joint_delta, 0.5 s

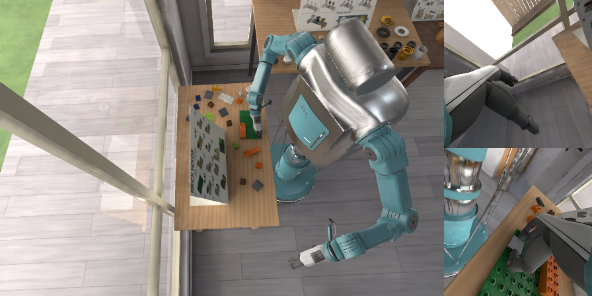R joints -15 50 -37 107 60 -31 -45, 192 -204 7, -8 4 -100, 42 91 0, 17, tips 17 25 107, 17 68 108, 7 44 63. L joints -7 51 22 120 51 -78 10, 400 439 282, 0 0 -100, -100 0 0, 96, tips 15 12 123, 21 -106 124, 4 -106 125. Torso joints 402. Base. Camera 648 279 1332, -15 -34 -93, -89 45 -2

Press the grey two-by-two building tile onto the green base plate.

R500500500499501501499509t499493500i499505500m500500500 B500500500
